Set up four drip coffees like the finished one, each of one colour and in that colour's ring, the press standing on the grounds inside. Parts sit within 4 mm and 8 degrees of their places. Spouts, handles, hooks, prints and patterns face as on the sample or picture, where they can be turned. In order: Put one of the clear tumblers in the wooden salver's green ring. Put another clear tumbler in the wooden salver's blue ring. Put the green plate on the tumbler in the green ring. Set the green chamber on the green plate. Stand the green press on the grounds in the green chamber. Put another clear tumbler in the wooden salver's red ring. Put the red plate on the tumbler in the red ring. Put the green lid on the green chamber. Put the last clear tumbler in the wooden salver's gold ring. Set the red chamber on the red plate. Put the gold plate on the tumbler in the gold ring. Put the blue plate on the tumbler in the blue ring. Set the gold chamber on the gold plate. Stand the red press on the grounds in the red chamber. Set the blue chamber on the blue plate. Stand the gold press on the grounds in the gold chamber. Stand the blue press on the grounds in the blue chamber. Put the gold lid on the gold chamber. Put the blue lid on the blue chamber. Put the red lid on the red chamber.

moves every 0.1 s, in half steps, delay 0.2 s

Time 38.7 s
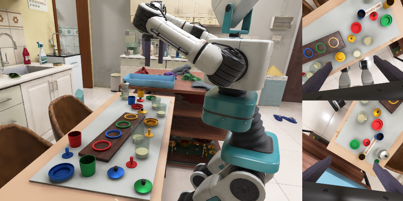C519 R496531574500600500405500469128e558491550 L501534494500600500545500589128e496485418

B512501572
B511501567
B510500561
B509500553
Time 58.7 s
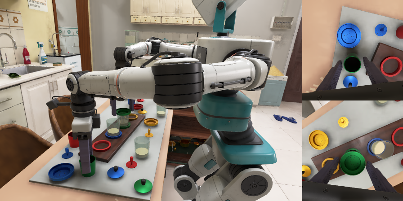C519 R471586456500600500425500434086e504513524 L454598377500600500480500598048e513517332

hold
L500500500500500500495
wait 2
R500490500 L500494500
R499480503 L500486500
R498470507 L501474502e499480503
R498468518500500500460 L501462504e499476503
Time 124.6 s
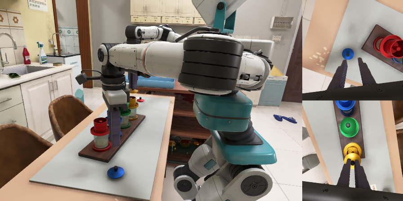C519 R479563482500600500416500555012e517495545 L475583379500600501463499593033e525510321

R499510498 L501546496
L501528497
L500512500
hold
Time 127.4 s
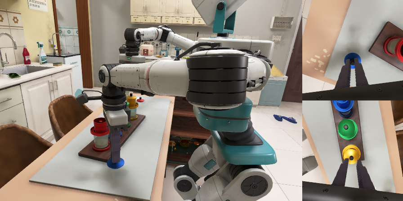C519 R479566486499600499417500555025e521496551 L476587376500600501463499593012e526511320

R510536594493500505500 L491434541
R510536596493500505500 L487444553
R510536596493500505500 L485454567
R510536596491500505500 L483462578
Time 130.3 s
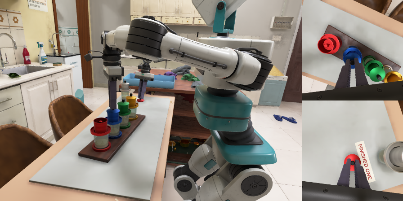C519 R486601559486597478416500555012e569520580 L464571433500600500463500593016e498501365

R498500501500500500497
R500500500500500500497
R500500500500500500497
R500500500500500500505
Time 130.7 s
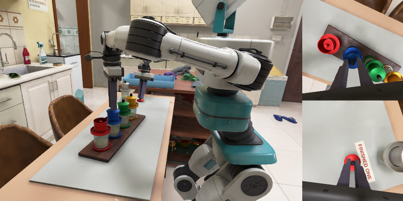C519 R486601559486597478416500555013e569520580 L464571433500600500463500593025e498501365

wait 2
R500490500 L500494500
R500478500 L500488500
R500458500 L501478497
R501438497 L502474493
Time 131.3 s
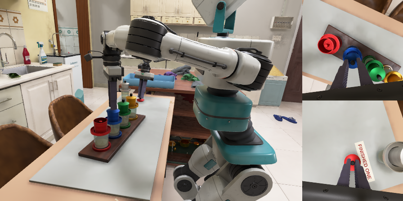C519 R486598559486597478416500555012e569519580 L464570433500600500463500593025e498500365

R498418494 L503474480
R498410488 L507476466e513484470
R495412474e491482499 L512478449e520480455
R491420456500500500500e482478498 L514478438498500501540e523488445
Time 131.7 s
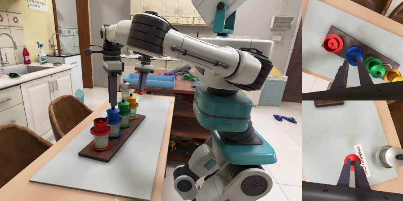C519 R486582558486597478417500555012e571518580 L465564428500600500463500593025e499498361

R487432439 L515480429498500501540e527496438
R484446425 L517480422500500500540e532498434
R482458411 L519482421499500498540e536498434
R480468401 L519482421499500498540
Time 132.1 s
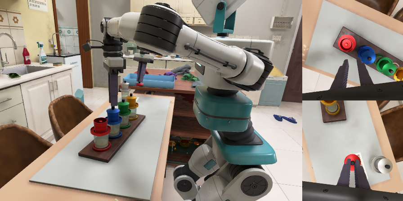C519 R483567546486597479417500555012e565513579 L468560413499600500463500593047e506496348

R479480397 L517484420499500498540
R478486395 L517484420500500500540
R478486395e438470473 L519484421500500500528
R480486395e436468467 L519484421
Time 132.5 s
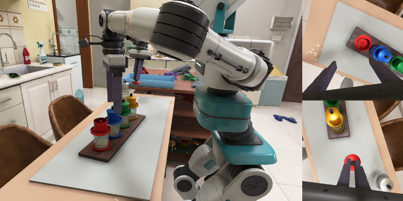C519 R479561524486597479417500555012e553508576 L472556396500600501463499593118e515497334

R478486395e433466460 L517486420
R478488395 L517486420497500499500
R478486395 L519486421
R478486395 L519486421
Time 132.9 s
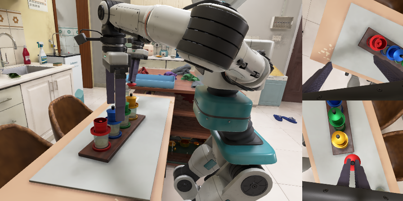C519 R475558501486597479417500555012e538501567 L476553378500600501463499593128e525500323

R478486395 L516488424
R481488397 L515490433
R481488397e445474426 L511492447
R478486395e449474420 L508496457
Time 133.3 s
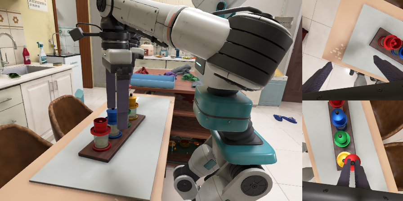C519 R470556478486597479417500555012e523496553 L480550362500600500463500593128e535503316

R476486396e454478417 L507502470
R479486397 L505504483
R479486397
R478488395 L500500500
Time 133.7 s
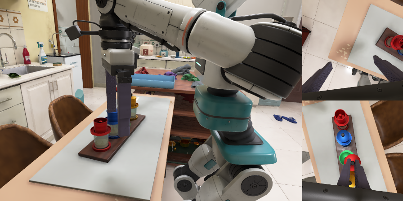C519 R466553455486597479417500555012e513491534 L482550356500600500463500593128e539505313

R478490395
R479490397
R479498397 L500500500
R478508400
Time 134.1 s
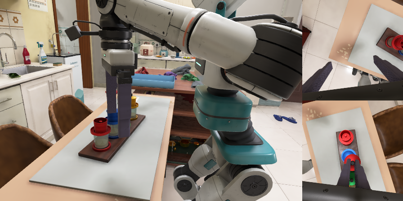C519 R461550432487597479417501555012e507490512 L482550355500600500463500593128e539505313

R480524414
R484540431
R488552453
R492554471
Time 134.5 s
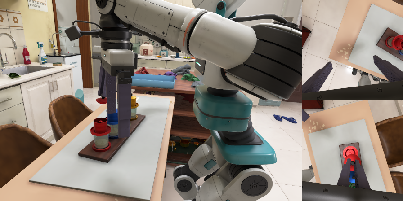C519 R458555413486597479417500555012e505495492 L482550355500600500463500593128e539505313

R495544487
R498528494
R501514497
R500504500
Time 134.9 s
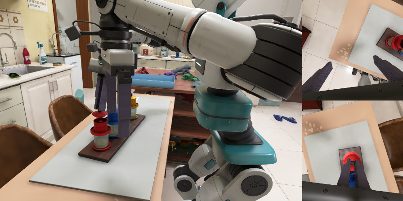C519 R457565409486597478417500555012e504500488 L482550355500600500463500593128e539505313

hold
hold
R501506502
R501514504
R501518502
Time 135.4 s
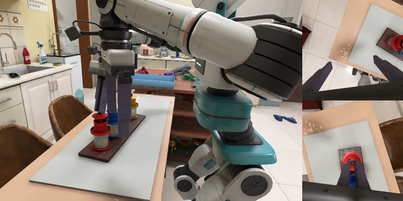C519 R457565409486597478417500555012e504500488 L482550355500600500463500593128e539505313

R500518500
R500516500
R500510500500500500513
R500504500
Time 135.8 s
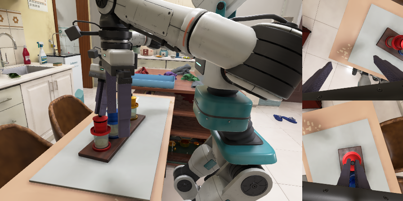C519 R457569409486597478417500555012e504502489 L482550355500600500463500593128e539505313

R500502500
hold
hold
hold
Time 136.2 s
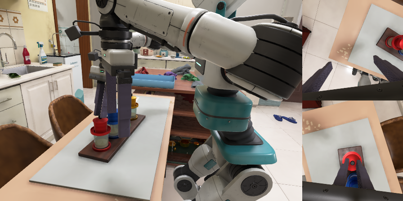C519 R457570409486597478417500555025e504502489 L482550355500600500463500593128e539505313

R500490500
R501478502
R509468507502500499500
R519464519506500498540
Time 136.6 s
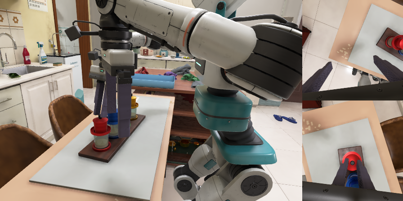C519 R457568409486597478417500555025e504501489 L482550355500600500463500593128e539505313

R536462536509500495540
R551460548510500492540
R561460559513500489540e511456543 L500500500
R567462565515500488540
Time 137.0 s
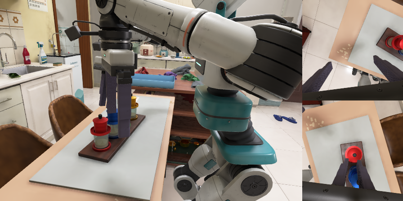C519 R464560416489598484417500555043e505495494 L482550355500600500463500593128e539505313

R570466567517500488540
R567470565517500488540
R558476558514500491540
R548482547510500492540
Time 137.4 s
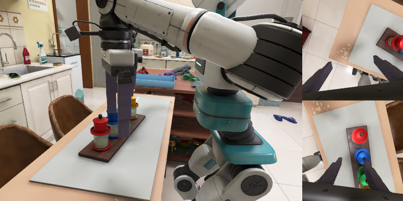C519 R478552430496600495417500555078e508486504 L482550355500600500463500593128e539505313

R535490532506500494528
R522498520
R510502509
R503502501502500499500
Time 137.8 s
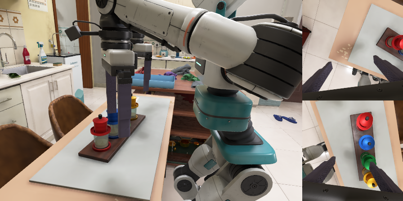C519 R486550438500600499417500555112e509483510 L482550355500600500463500593128e539505313

hold
hold
hold
hold
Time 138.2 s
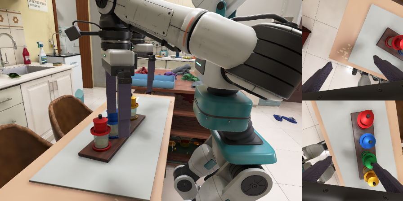C519 R487550438500600500417500555128e509483510 L482550355500600500463500593128e539505313

hold
hold
hold
hold
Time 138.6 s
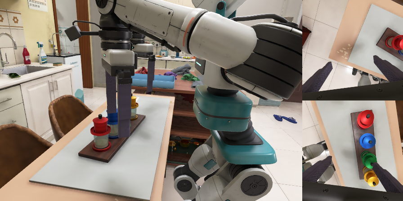C519 R487550438500600500417500555128e509483509 L482550355500600500463500593128e539505313

hold
hold
hold
hold
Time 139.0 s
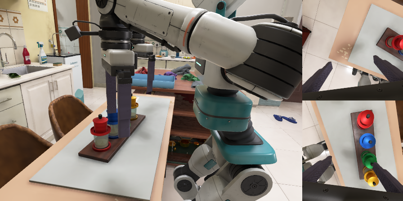C519 R487550438500600500417500555128e509483509 L482550355500600500463500593128e539505313

done
